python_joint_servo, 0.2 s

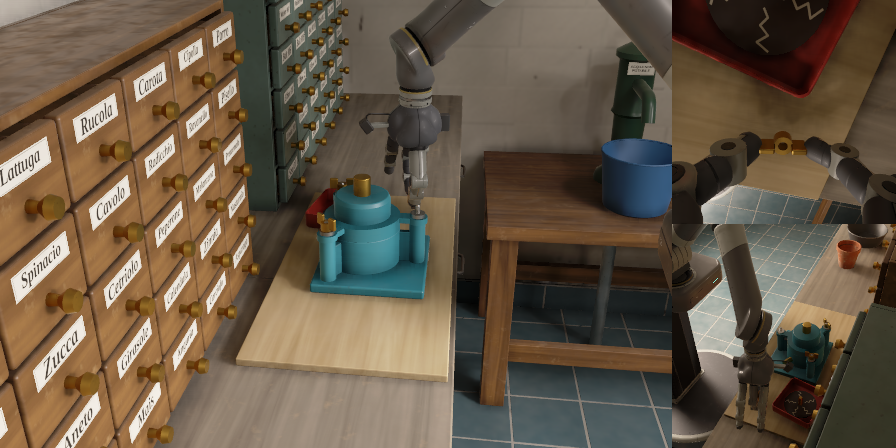R joints 6 37 -30 96 5 59 13, 573 -284 896, 2 -4 -100, 30 -95 4, 36, tips 0 -31 175, 30 108 170, 0 28 177, -30 108 169. Torso joints 707. Camera 394 1028 1453, 22 -88 -43, -97 -24 -2
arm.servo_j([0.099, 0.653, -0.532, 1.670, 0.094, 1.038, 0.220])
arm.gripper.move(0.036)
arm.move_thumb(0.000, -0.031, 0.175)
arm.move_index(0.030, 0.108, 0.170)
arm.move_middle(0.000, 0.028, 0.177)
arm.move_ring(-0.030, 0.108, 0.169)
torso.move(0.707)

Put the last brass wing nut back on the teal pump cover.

arm.servo_j([0.040, 0.594, -0.567, 1.690, 0.055, 1.087, 0.284])
arm.gripper.move(0.021)
arm.move_thumb(0.000, -0.016, 0.170)
arm.move_index(0.030, 0.101, 0.174)
arm.move_middle(0.000, 0.005, 0.170)
arm.move_ring(-0.030, 0.099, 0.174)
